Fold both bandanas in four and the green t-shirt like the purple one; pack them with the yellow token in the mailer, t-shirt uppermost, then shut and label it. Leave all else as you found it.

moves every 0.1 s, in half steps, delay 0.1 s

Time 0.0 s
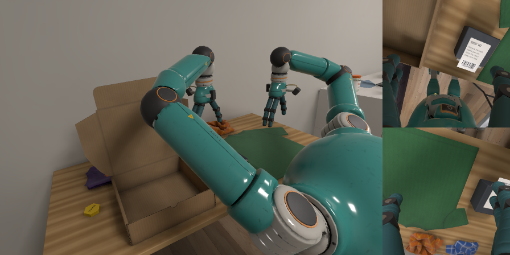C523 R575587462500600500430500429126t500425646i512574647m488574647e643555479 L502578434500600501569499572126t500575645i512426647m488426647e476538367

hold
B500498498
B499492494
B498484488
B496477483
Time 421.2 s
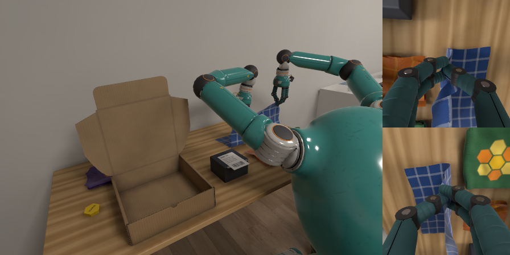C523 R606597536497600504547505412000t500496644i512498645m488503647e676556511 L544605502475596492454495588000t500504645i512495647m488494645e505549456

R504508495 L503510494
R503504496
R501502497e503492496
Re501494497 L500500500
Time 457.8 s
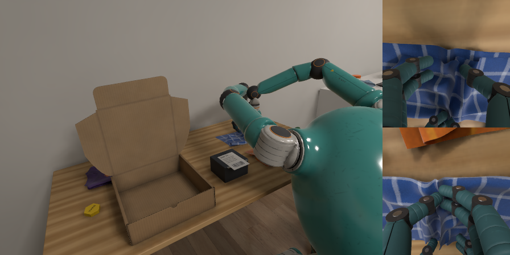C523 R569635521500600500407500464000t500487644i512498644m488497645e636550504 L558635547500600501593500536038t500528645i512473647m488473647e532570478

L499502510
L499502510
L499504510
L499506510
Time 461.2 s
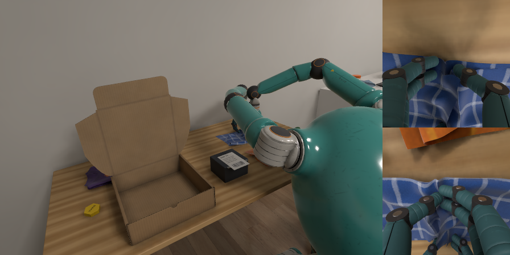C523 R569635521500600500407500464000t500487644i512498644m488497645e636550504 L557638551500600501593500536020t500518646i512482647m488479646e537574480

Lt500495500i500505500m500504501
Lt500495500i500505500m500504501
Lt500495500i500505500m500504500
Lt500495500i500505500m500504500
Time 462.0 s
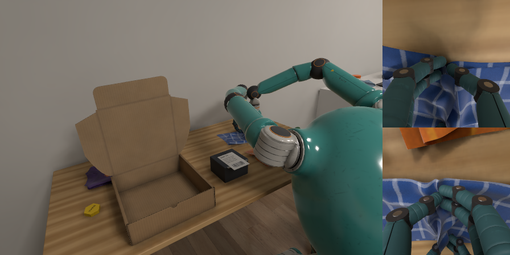C523 R569635521500600500407500464000t500487644i512498644m488497645e636550504 L557638552500600501593500536001t500508646i512493647m488487647e537574480

Li500506500
Lm500505500
Lt500493496i500506497m500505498
Lt500481490i500514492m500513494
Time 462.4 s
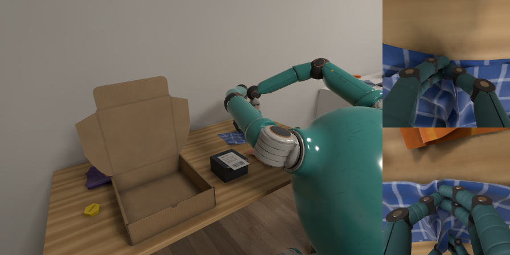C523 R569635521500600500407500464000t500487644i512498644m488497645e636550504 L557638551500600501593500536000t500505647i512497648m488490647e537574480

L500510500t500472483i500521488m500520490
Lt500471481i500522487m500522489
hold
hold
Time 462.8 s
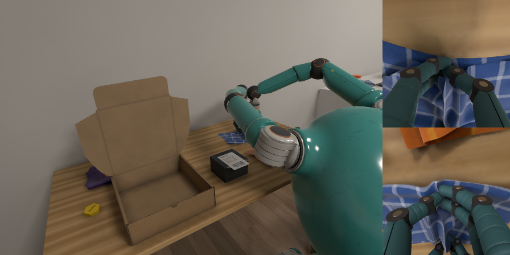C523 R569635521500600500407500464000t500487644i512498644m488497645e636550504 L557638552500600501593500536000t500502645i512500646m488492646e537575480

L499510498
hold
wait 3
L500510500
hold
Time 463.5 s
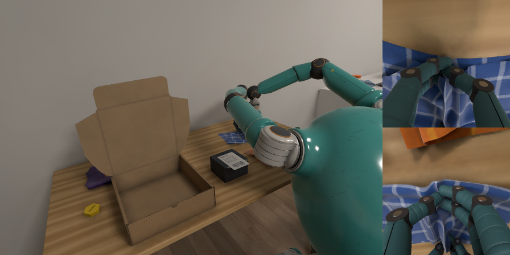C523 R569635521500600500407500464000t500487644i512498644m488497645e636550504 L557638552500600501593500536000t500502645i512500646m488492645e536575480

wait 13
R500498500 L499506498
R500494500 L499500498
R498490501 L499490498
R498486501 L501482497
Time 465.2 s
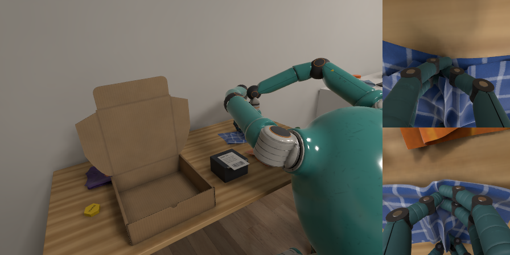C523 R569635521500600500407500464000t500487644i512498644m488497645e636550504 L557638551500600501593500536000t500502645i512500646m488492646e536574480

R500484500 L501476497499500498500
R501484502 L501476497497500499500
R501484502 L499476498
R499484503500502500500 L501478497
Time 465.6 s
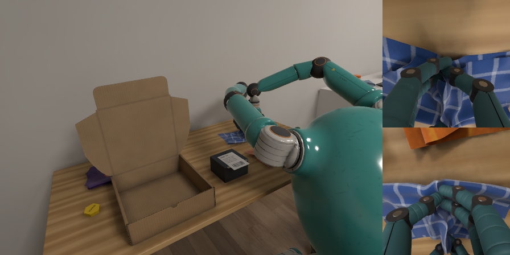C523 R569631521500600500407500464000t500487644i512498644m488497645e637549504 L557633551500600500593500536000t500501645i512500646m488493645e537572479

R498488501 L499480498
R500492500 L499486498
L500492500
hold
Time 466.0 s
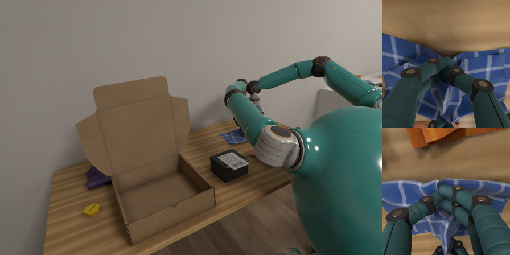C523 R568629521500600500406500465000t500487644i512498644m488497645e637548503 L557629550500600500593500536000t500501645i512500646m488493645e537570479

hold
hold
hold
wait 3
Lt500475483
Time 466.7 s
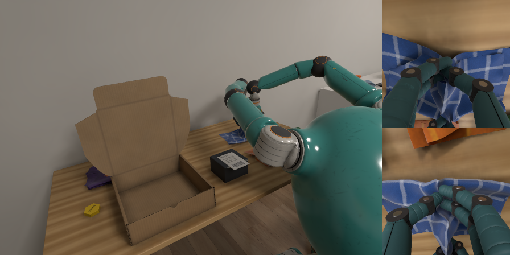C523 R569629521500600500406500465000t500487644i512498644m488497645e637548503 L557629550500600500593500536000t500500644i512500646m488493646e537570479

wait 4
R500496500e500492496 L500496500
R499490498 L500492500
R499482498501500502500 L502482499
R500476500 L501476497501500502500
R500468500501500502500 L501466497
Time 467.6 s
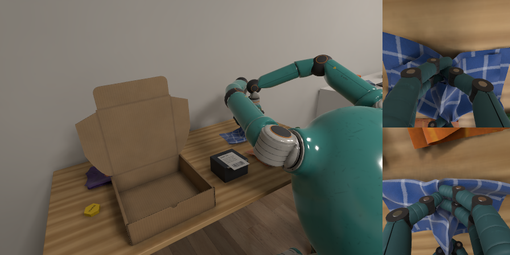C523 R568627521500600500407500464000t500487644i512498644m488497645e638546502 L557627550500600500593500536000t500500644i512500646m488493646e537569479

R499462498 L501462497503500501500
R500460496503500501500 L501458497
R501460497 L500460496503500501500
R501462497 L501460497
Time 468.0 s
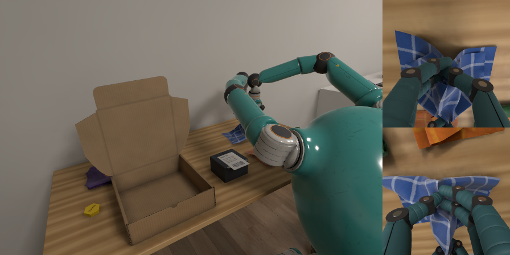C523 R568619521499600502407500465000t500487644i512498644m488497645e639543501 L557619550499600501593500536000t500500644i512500646m488493646e537565478

R501462497501498502500e511492499 L501460497501500502500
R501460497e509494500 L503458496501500502500
R501460497503500501500e510498501 L503458496
R500460496e510498501 L501460497503500501500
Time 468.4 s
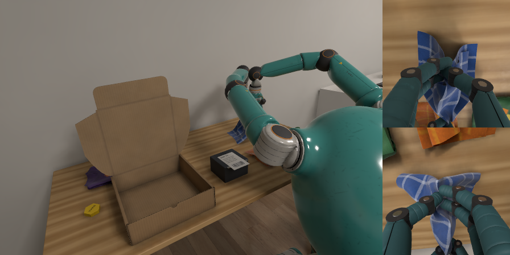C523 R568611520498600503407499464000t500487644i512498644m488497645e641541500 L558610549498600503593501536000t500500644i512501646m488493646e538560477

R501460497 L500460496
R503462496501500502500 L500460496501500502500
R502462495e507492496 L502460495501500502500
R502460495503500501500e506498499 L503460494
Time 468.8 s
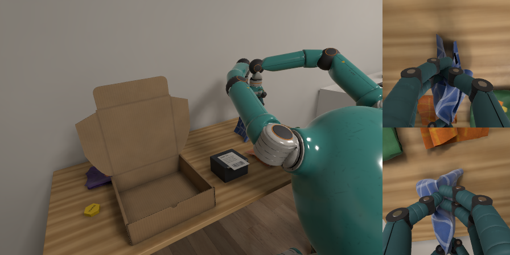C523 R569602520497600504407499464000t500487644i512498644m488497645e643539500 L558602548498600504593501536000t500500644i512501646m488493646e539556475

R502462495e504498500 L502460495503500501500
R502468495e503496498 L502466495
R503472496e502498499 L501472497
R501482497503500501500e501502502 L501480497
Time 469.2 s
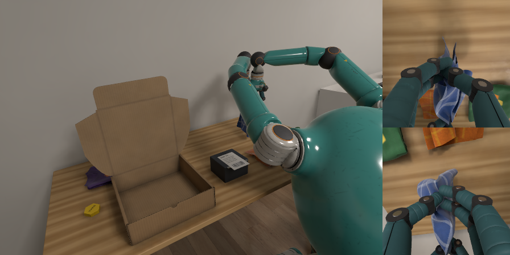C523 R569594518497600505407499464000t500487644i512498644m488497645e644539500 L558593547497600506593501536000t500499644i512501646m488493646e540552474

R499488498e502504503 L502486499501500502500
R500496500500500500500
R500498500
hold
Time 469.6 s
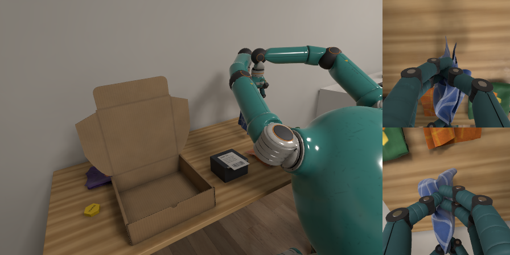C523 R569591518496600506407499464000t500487644i512498644m488497645e644539500 L558590547497600506593501536000t500499644i512501645m488493646e542551474

hold
hold
hold
hold
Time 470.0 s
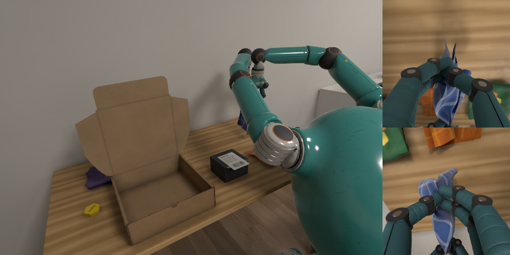C523 R569591518497600506407499464000t500487644i512498644m488497645e644539500 L558590547496600506593501536000t500499644i512501645m488493646e542551474

hold
hold
hold
hold
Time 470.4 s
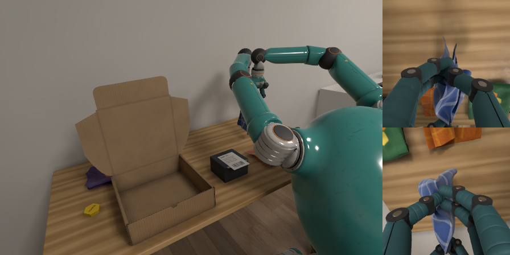C523 R569591518496600506407499464000t500487644i512498644m488497645e644539500 L558590547496600506593501536000t500499644i512501645m488493646e542551474

hold
hold
R497496499501500502500 L496494497
R494492497504500503500 L495488496503500501500
R488484495508498502500 L489476492505498502500
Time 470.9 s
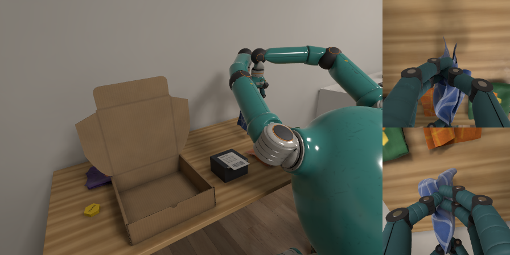C523 R569591518496600506407499464000t500487644i512498644m488497645e644539500 L558590547496600506593501536000t500499644i512501645m488493646e542551474

R483476494512496505500e494494494 L485464490505498502500
R479472491513496507500e495498496 L482456487506498503500
R479474491514498508500e495496496 L482456487506498503500
R477474492516498507500e493496495 L479454487506498503500
